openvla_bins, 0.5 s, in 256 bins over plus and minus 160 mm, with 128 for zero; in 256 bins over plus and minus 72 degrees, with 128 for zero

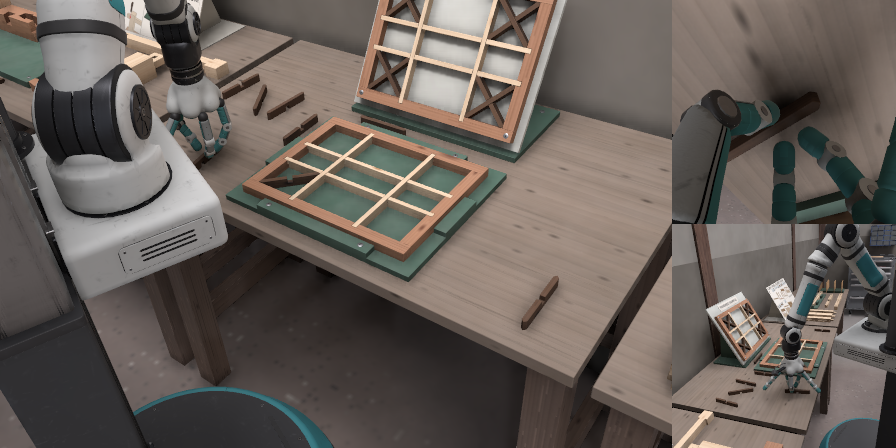R -257 -153 1388, 9 77 63, 88 24 -41, 23, tips 0 -19 146, 113 -37 129, 11 16 147, -11 16 147, -112 -36 130. Base. Camera 769, -8 -77 -63

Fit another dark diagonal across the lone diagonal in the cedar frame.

129 134 133 128 128 128 37 128 128 128 128 128 128 128 128 128 128 128 128 128 128 128 128 128 128
